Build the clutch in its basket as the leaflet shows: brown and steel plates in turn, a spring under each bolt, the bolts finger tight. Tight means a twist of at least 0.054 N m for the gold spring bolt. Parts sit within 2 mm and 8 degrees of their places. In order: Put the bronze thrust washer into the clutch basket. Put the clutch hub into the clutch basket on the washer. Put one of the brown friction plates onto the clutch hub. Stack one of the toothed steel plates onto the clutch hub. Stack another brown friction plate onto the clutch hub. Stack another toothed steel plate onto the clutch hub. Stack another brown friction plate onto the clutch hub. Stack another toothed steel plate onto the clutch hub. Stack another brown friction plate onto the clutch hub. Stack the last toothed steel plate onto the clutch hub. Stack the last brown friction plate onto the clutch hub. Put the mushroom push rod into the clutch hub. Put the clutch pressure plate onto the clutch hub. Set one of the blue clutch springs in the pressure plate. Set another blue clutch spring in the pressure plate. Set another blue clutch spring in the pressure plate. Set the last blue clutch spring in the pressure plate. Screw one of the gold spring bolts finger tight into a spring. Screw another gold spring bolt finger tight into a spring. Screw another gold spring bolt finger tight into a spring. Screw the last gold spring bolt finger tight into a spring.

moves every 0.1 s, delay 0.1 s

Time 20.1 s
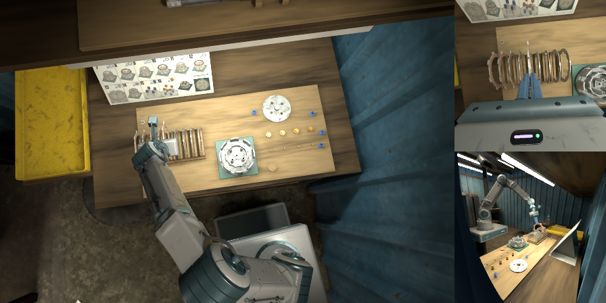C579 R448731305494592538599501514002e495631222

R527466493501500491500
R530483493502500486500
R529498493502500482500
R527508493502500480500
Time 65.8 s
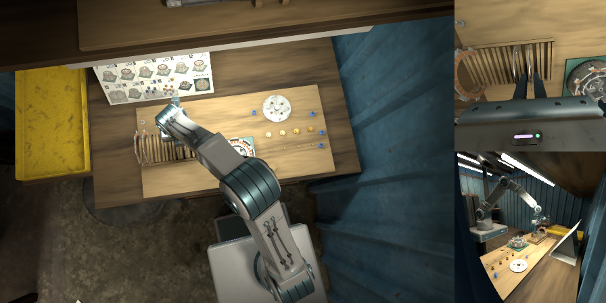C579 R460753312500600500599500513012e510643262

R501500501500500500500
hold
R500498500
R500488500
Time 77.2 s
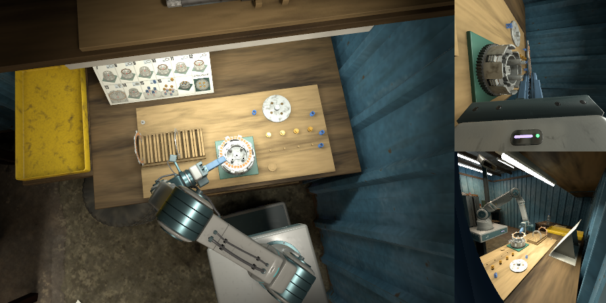C579 R498750294585515550514401507002e476660250

hold
hold
R500509500499500500500
R501517500
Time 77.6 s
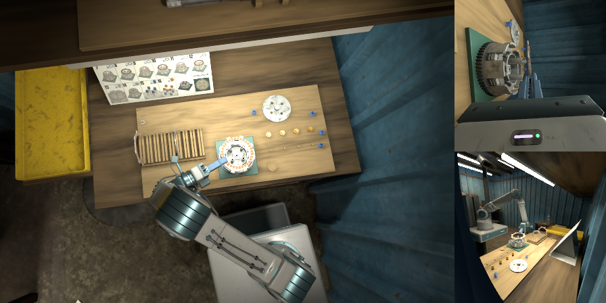C579 R499751294585514550512401506002e475661250

R501518500
R500514500
R500508500
hold
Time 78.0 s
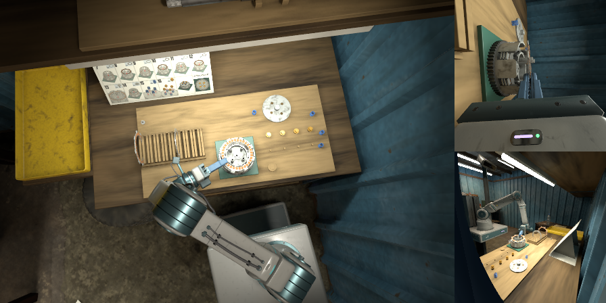C579 R499757294585514550512401507002e473666252

hold
hold
R500500500500500500510
hold
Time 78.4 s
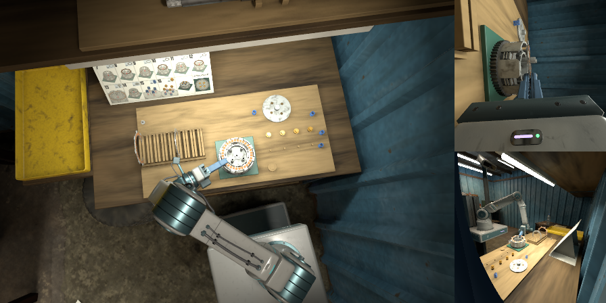C579 R499758294585514550512401507002e473667252

hold
hold
R495499497
R485497491
R479497489498501504500
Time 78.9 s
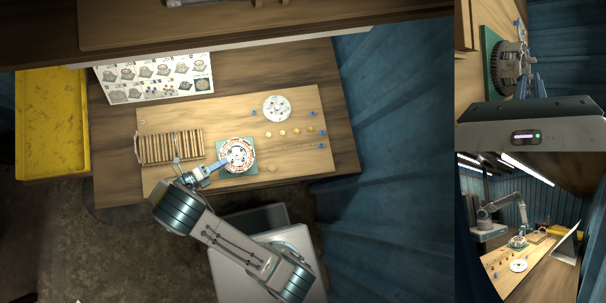C579 R498758294585514550512401507012e472667252

R480497493496503511500
R484497500495504516500
R485497505494505518500
R485497507494505518500e524478507
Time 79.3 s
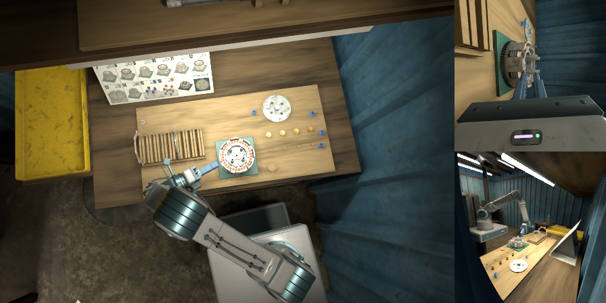C579 R489756291583531546529405512012e477659251

R485496508494504518500e525479507
R487495510494504518500
R487495510494504518500
R487496511494504518500
